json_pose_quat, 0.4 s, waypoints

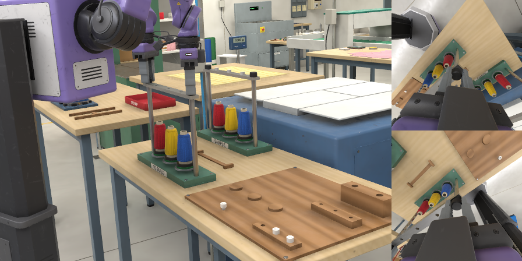R 392 -195 279, 0 1 -100, -80 -60 0, 25. L 524 85 280, 0 0 -100, 99 17 0, 25. Base. Camera -784 -1088 534, 77 58 -25, 59 -81 -6
{"right": {"position": [0.392, -0.195, 0.279], "rotation": [0.001, -0.896, 0.445, 0.003], "gripper": 0.025}, "left": {"position": [0.524, 0.085, 0.280], "rotation": [0.002, -0.646, -0.763, 0.001], "gripper": 0.025}, "base": [0.000, 0.000, 0.000]}

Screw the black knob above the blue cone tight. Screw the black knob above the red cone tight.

{"right": {"position": [0.392, -0.195, 0.278], "rotation": [-0.004, -0.545, 0.838, 0.002], "gripper": 0.000}, "left": {"position": [0.524, 0.084, 0.280], "rotation": [-0.001, -0.946, -0.325, 0.003], "gripper": 0.000}}
